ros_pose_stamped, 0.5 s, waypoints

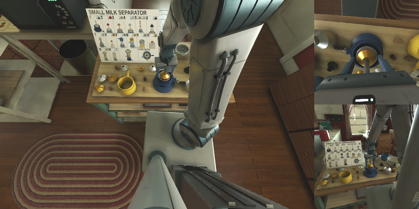R 395 130 119, -1 -1 -100, -21 98 0, 69. Base. Head 3 69. Camera -21 153 678, 36 2 -93, 5 -100 0
pose: {position: {x: 0.3951, y: 0.1296, z: 0.1192}, orientation: {x: 0.104, y: -0.995, z: 0.002, w: 0.005}}
gripper: {position: 0.0695}
base: {forward: 0.0000, left: 0.0000, turn_left: 0.000}
head: {pan: 0.053, tilt: 1.201}

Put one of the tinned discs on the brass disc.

pose: {position: {x: 0.4158, y: 0.1435, z: 0.1427}, orientation: {x: 0.109, y: -0.994, z: 0.000, w: 0.003}}
base: {forward: -0.0001, left: 0.0000, turn_left: -0.001}
